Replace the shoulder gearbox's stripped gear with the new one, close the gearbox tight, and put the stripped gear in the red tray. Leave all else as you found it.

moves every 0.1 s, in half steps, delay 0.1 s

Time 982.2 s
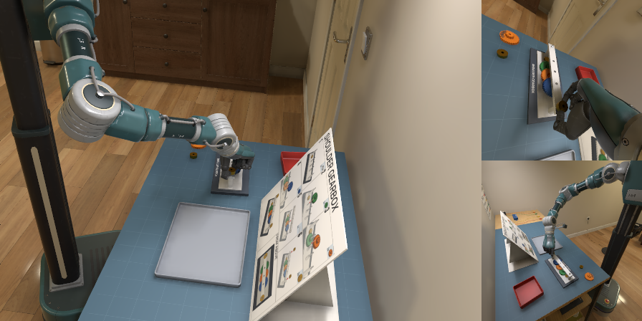C534 R505687499499600500564500576008t517530606i518563607m507544563r490541557l478541551e429607437

R495500502500576500500
R495500502498584499500r500501499e425598544
R495500502498600499500
R496500500498614499500
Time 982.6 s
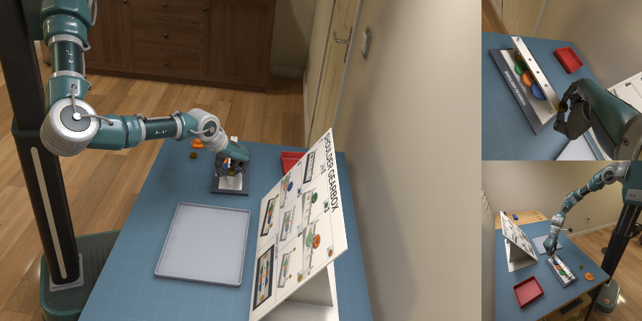C534 R504687499499600501593500537008t516530606i518563608m507544563r490542556l478541551e419618440

R496500500498620499500
R496500500498622499500
R495500502497622501500
R495500502497620501500e533564648
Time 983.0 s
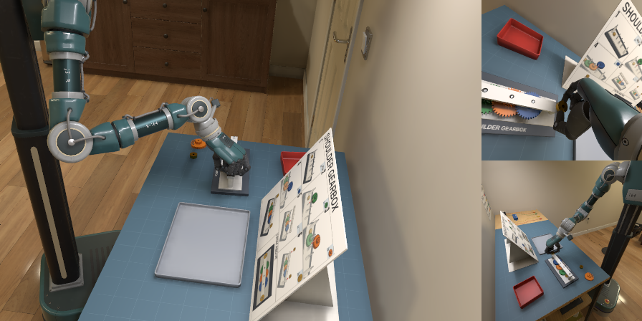C534 R504687499501600502591500458008t517530606i518563608m507544563r490542556l478541551e408643465

R497500503497620501500
R496500505497604501500e560522606
R496498505498562504500
hold
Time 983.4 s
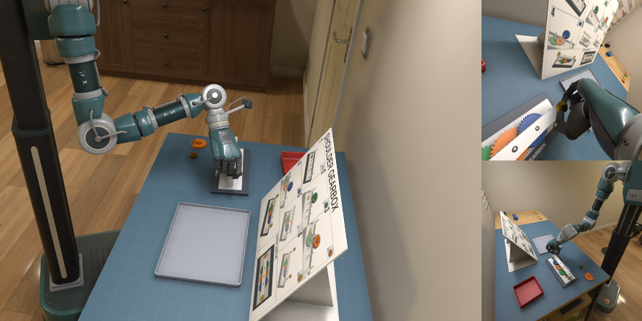C534 R503687499501600500535500406008t517530606i518562608m507544563r490542556l478541551e417653494

R497500501499502502500
hold
Rt502506497i501492496r500501500
Rt500503499i500497499
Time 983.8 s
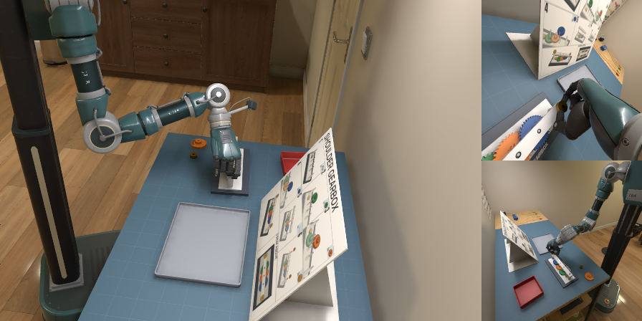C534 R503687499500600500534500406008t517530606i518562608m507544563r490542556l478541551e417653494

R497500501500498500500t500499500i500500501r500499500
R497500501500494500500i500501500r500499500
R497500501500490500500t500498500i500501500
R497500501500478500500t499498499i500502499
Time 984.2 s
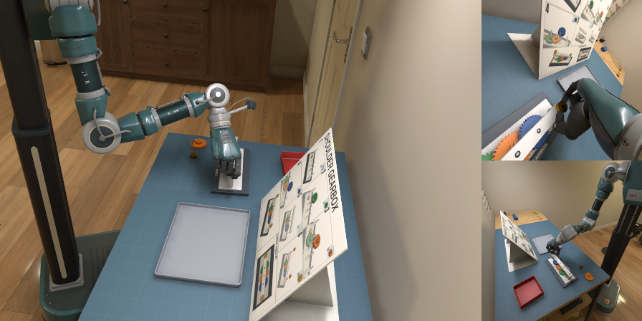C534 R503687499500600500536500407011t517529607i518564608m507544563r490542556l478541551e417653494

R500500500500462500500t499495501i500505500m500500501
R500498500500438500500t499495500i499506499m500499505r500498503l501498502e473484426
R500498500500416500500i499503500m500498507r500499506l500498505
R498498499502396501500t500500499m500499507r500499505l500499504
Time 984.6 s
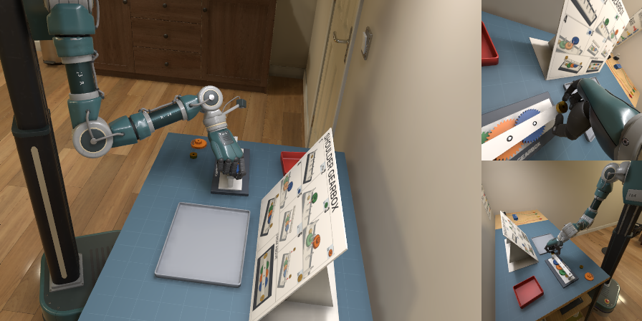C534 R504687499500600499563500423018t516523607i517570608m507544566r490541558l479540552e413652486

R500498500502384501500m500500506l500499503e477430358
R501496503503378499500r500500502l500500502
R502498505503376499500r500500502
R500498504503384499500r500500502l501500502e550368371
